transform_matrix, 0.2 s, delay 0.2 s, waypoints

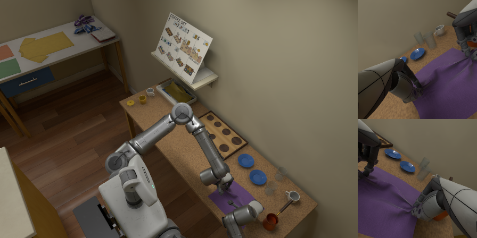R 528 -259 50, 2 7 -100, 100 -1 2, 0, tips 17 39 134, 18 54 134, 7 48 68, -12 47 61. L 530 -87 49, 2 -7 -100, -100 4 -2, 0, tips 17 -41 133, 19 -56 134, 7 -49 68, -11 -47 60. Base. Camera -76 -473 1360, 41 54 -74, 79 -62 -1
right matrix: 0.006 1.000 0.025 0.528 0.997 -0.008 0.074 -0.259 0.074 0.024 -0.997 0.050; gripper: 0.000; thumb: 0.017 0.039 0.134; index: 0.018 0.054 0.134; middle: 0.007 0.048 0.068; ring: -0.012 0.047 0.061
left matrix: -0.041 -0.999 0.016 0.530 -0.997 0.040 -0.069 -0.087 0.068 -0.019 -0.997 0.049; gripper: 0.000; thumb: 0.017 -0.041 0.133; index: 0.019 -0.056 0.134; middle: 0.007 -0.049 0.068; ring: -0.011 -0.047 0.060
base: 0.000 0.000 0.000

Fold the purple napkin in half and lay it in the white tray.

right matrix: -0.007 0.996 0.093 0.532 0.997 0.000 0.074 -0.256 0.074 0.093 -0.993 0.091; thumb: 0.018 0.054 0.129; index: 0.020 0.043 0.130; ring: -0.011 0.046 0.061
left matrix: -0.039 -0.995 0.088 0.536 -0.997 0.033 -0.071 -0.084 0.068 -0.091 -0.994 0.090; thumb: 0.018 -0.052 0.129; index: 0.020 -0.047 0.130; ring: -0.011 -0.046 0.061
base: 0.000 -0.001 0.000
